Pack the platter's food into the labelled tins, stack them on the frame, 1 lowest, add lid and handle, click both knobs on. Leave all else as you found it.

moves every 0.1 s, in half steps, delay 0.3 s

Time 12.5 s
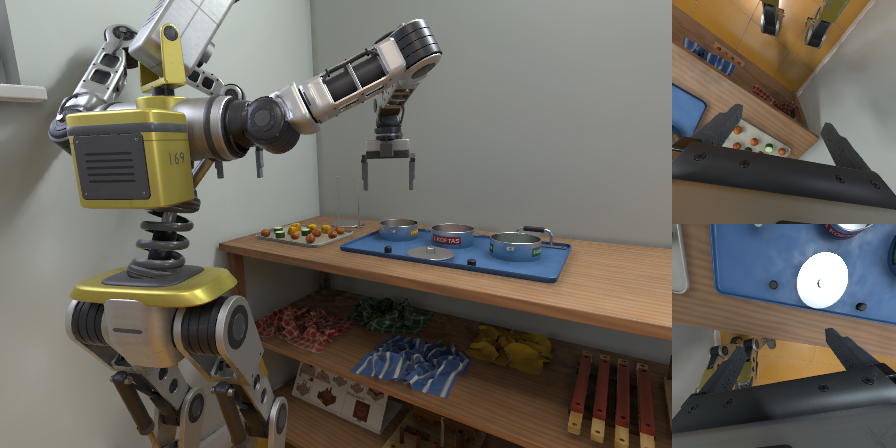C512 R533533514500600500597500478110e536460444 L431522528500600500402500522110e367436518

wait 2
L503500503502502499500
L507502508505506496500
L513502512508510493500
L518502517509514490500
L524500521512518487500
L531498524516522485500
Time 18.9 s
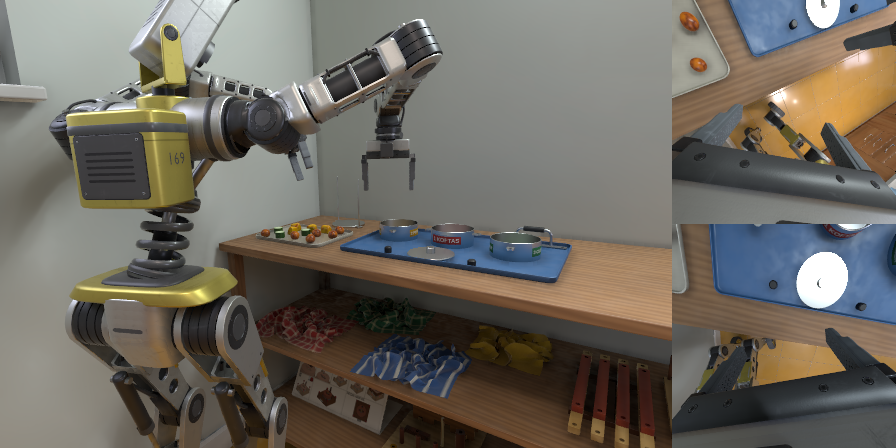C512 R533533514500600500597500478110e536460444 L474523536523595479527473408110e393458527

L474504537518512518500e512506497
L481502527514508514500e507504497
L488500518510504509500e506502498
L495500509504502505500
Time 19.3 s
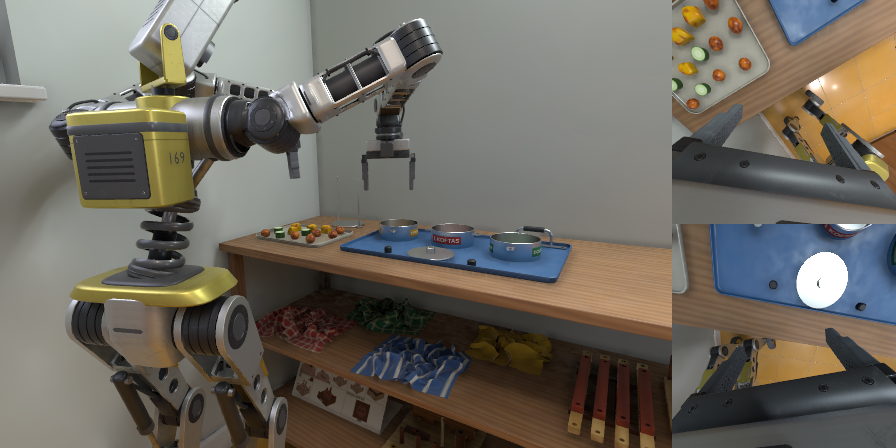C512 R533533514500600500597500478110e536460444 L467526545506600494518493402110e396459527

hold
hold
hold
B500500497
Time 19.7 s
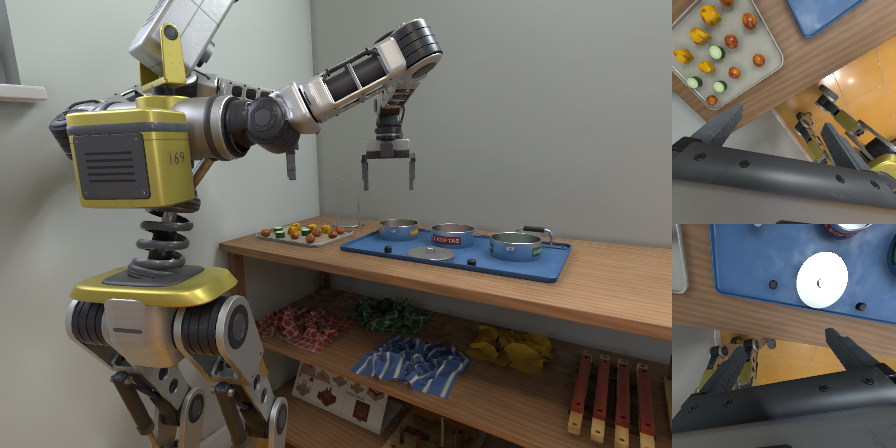C512 R533533514500600500597500478110e536460444 L465526548500600500515500401110e397460526

B498500489
B496500478
R501500497 L501498497 B494500467
R501500497 B492500457
B491501447
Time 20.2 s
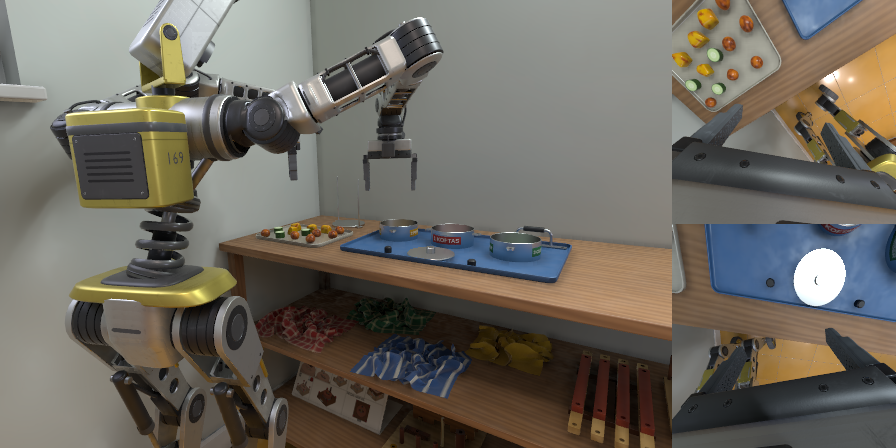C512 R535533509500600500597500474110e536460439 L468526546500600500512500401110e400460526

R501500497 L501500497 B490501439
B488501433
B487501429
R499500498 B487501425
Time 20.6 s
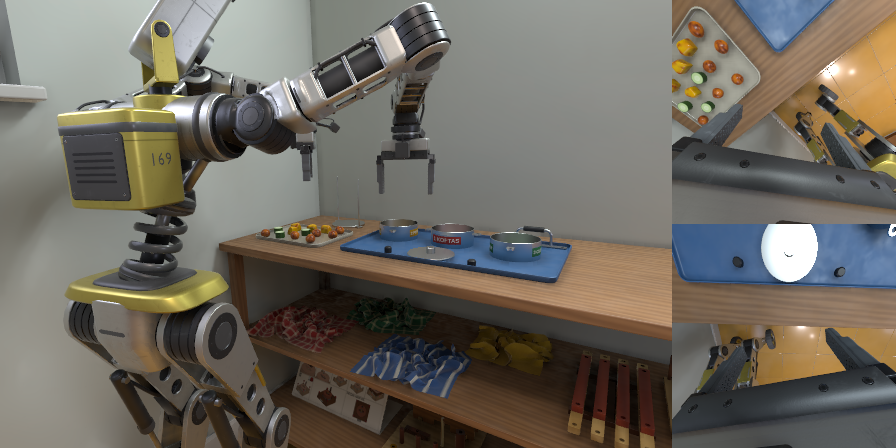C512 R543533484500600500591500459110e532460415 L482526532500600500496500400110e411460523

L500500500 B487501423
B487501424
B487500427
B488500431
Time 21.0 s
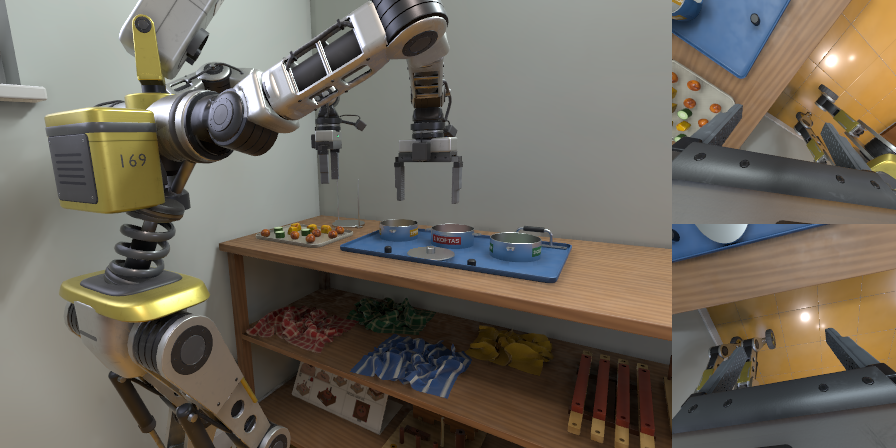C512 R547533448500600500580500440110e520460383 L498526508500600500473500404110e427460515

B489501436
B490501443
B491501451
B493500461
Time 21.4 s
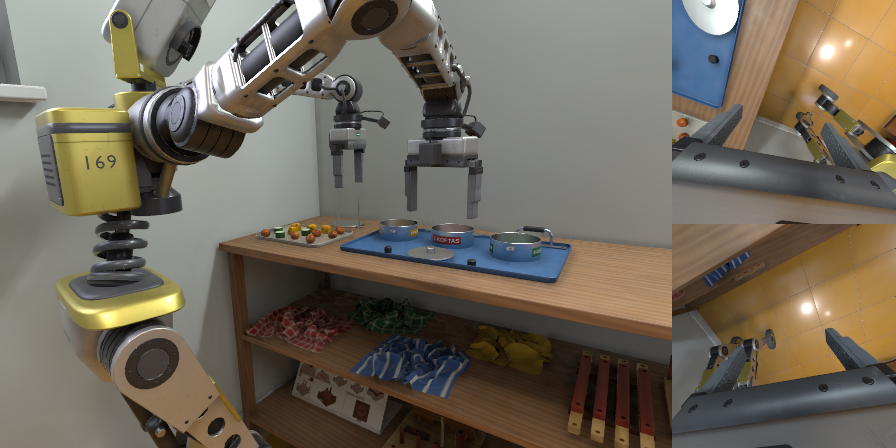C512 R543533417500600500567500425110e507461361 L507526485500600500455500411110e438460507

R501500502 B495500472
L501500502 B497500483
R502500504 L500500504 B500500493
B505500492
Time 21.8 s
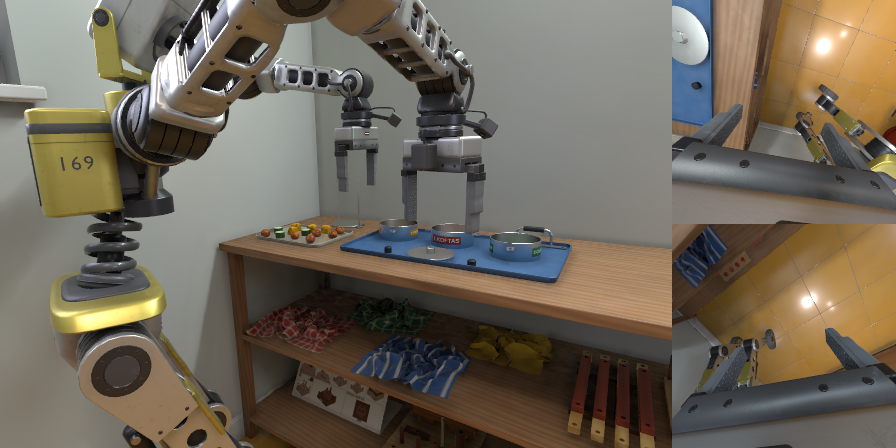C512 R536533394500600500555500416110e490460342 L511526467500600500442500418110e447460498

R501500502 B512500482
B520499469
R501502497 B527499457
B533499447
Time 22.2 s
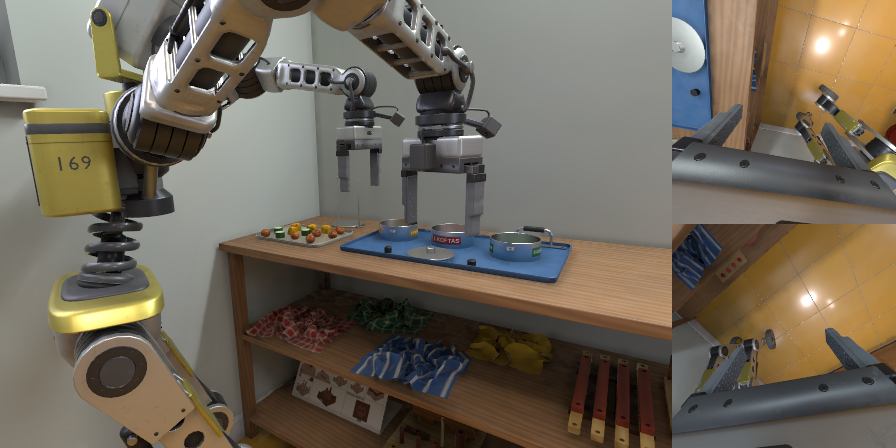C512 R537533391500600500552500414110e489460340 L514526464500600500439500421110e451460498

L501500497 B538498439
R500500500 B542497432
L501500497500502500500 B545497428
R499500498 B547497426
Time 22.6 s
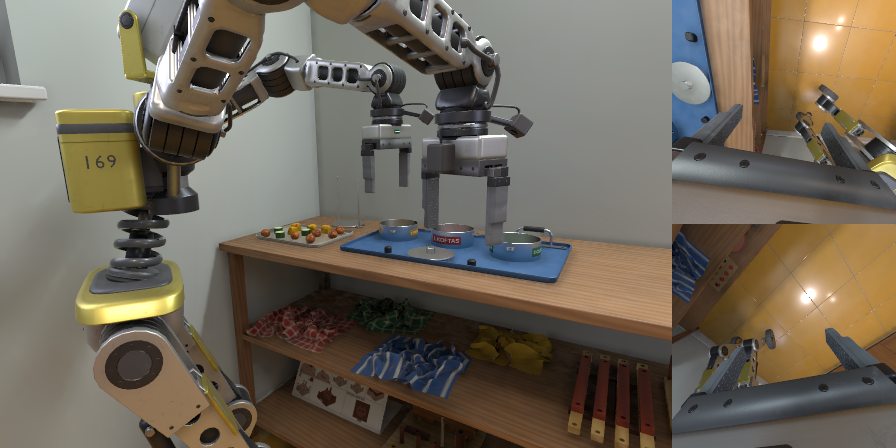C512 R541533377500600500538500407110e486460334 L530526453500600500428500431110e474460495

B546497426
B544497428
B542497432
B538497439
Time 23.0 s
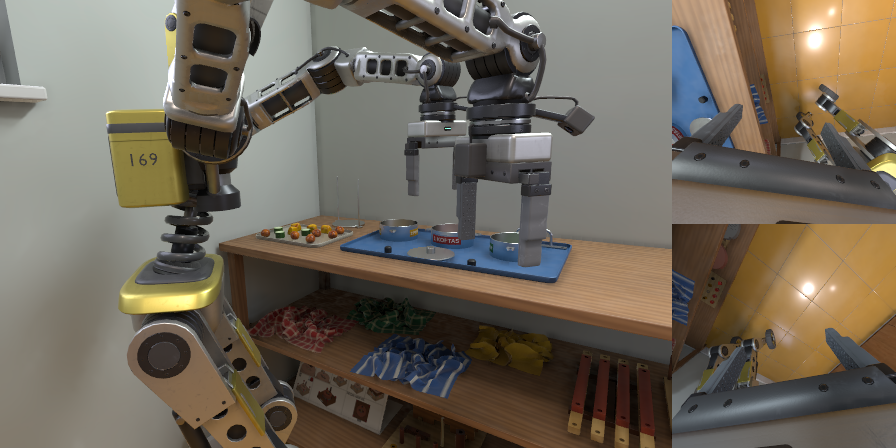C512 R544533355500600500516500401110e480460326 L551526432500600500413500450110e505460486

B533498447
R500500500 B527499457
B520500468
R501498502 L499500503 B512500480
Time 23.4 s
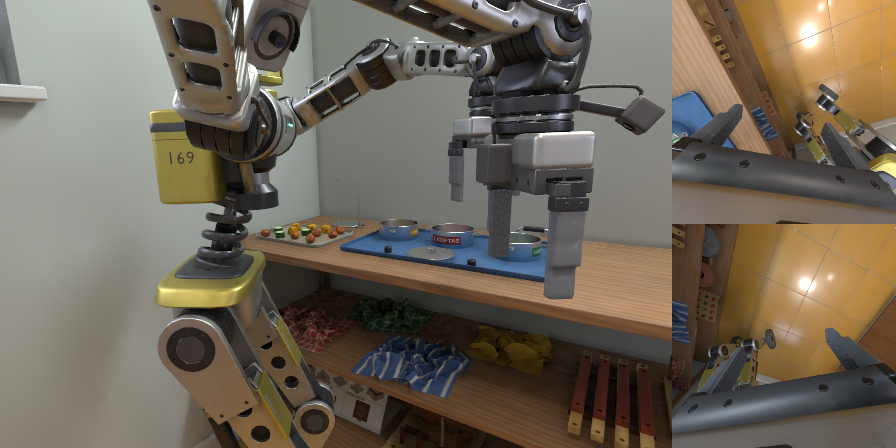C512 R543533338500600500498500400110e475460322 L563526413500600500406500466110e525460476

L499500503
R501500502
L501498502500498500500
R500500500
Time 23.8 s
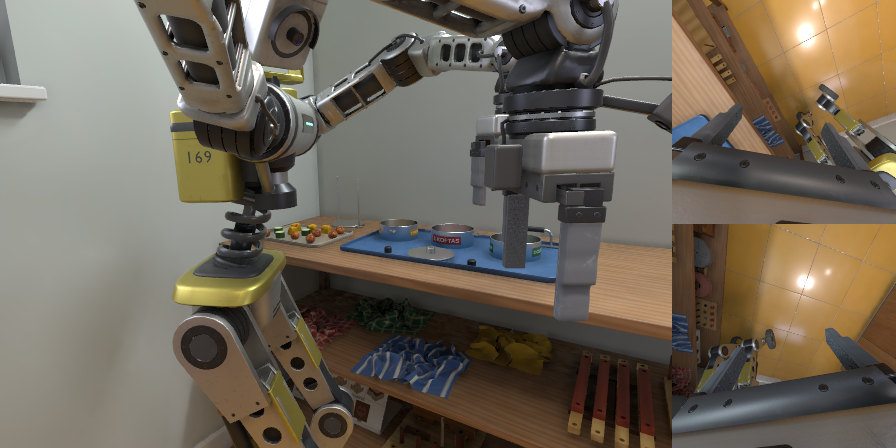C512 R541533330500600500490500401110e472460319 L568526403500600500403500474110e537460467

hold
hold
hold
L492504527
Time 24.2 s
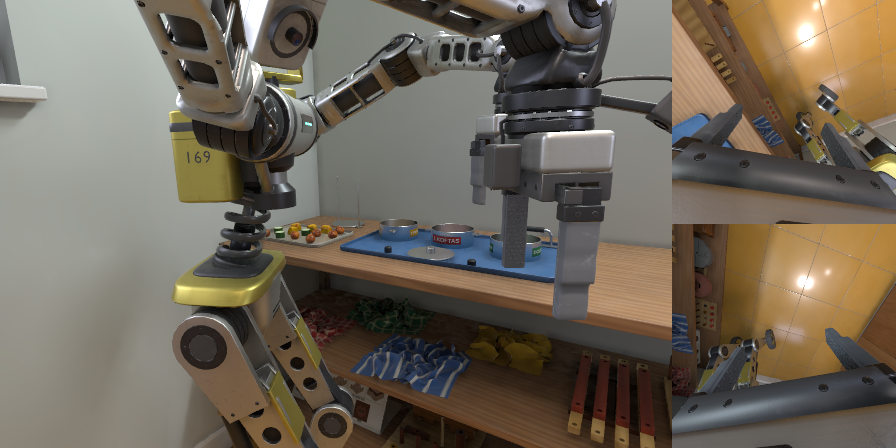C512 R541533331500600500490500401110e472460319 L567526403500600500404500473110e537460468

L482510557500500500494
L477512581
L471516594498500501493
L469516599497500499500
L467516600498498501496e488468593
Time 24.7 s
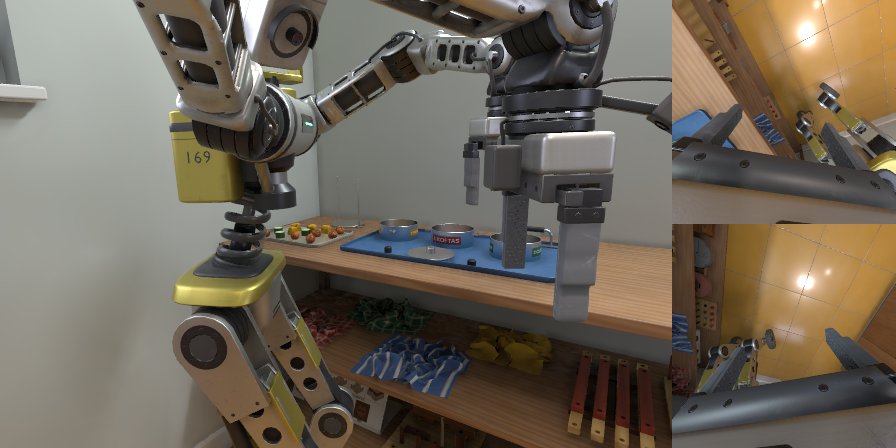C512 R541533331500600500490500401110e472460319 L565527412500600500404500473104e539455479

L467518600
L467518600500500500497
L468518602
L467516600500500500496
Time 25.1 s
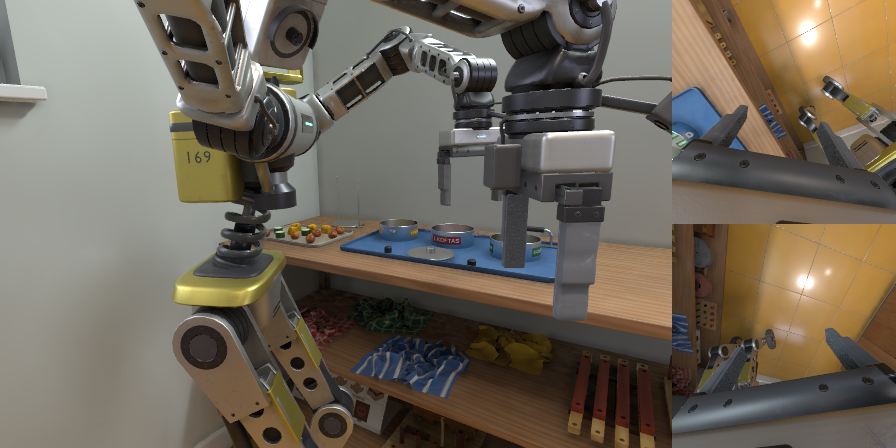C512 R541533331500600500490500401110e472460319 L558531434500600498404500472097e537448500

L469516599
L469518599500500500497e476536611
L466518598e475566625
L465518599498500501496e462580624
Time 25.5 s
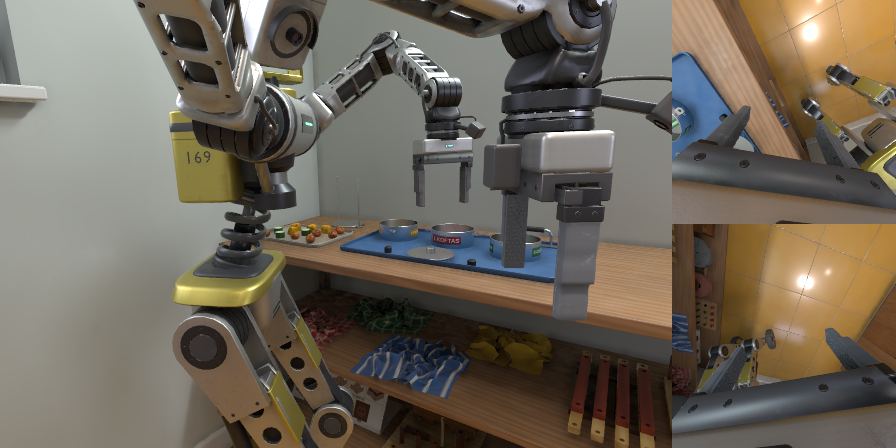C512 R541533331500600500490500401110e472460319 L551535456501600497404500472090e531447521

L465518599e444584618
L464518597500498500497e429588607
L462518598e412594596
L462516598500500500496
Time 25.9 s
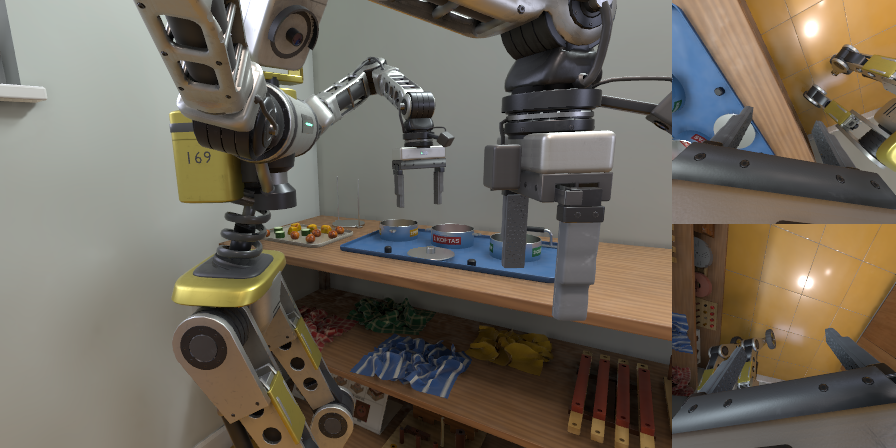C512 R541533331500600500490500401110e472460319 L543538478501600496404500472083e522463549

L459518596
L459518595500500500497
L459518596
L458518597501500502496e359590508
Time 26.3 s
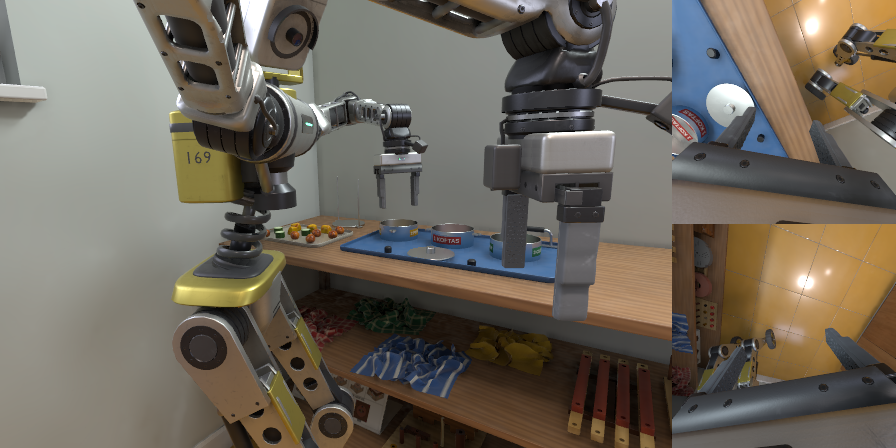C512 R541533331500600500490500401110e472460319 L535542499502600495404500471076e498484568

L452518595501500502500
L450518594500498500497e365552471
L449520592e375522463
L450520594501500502496e387502462
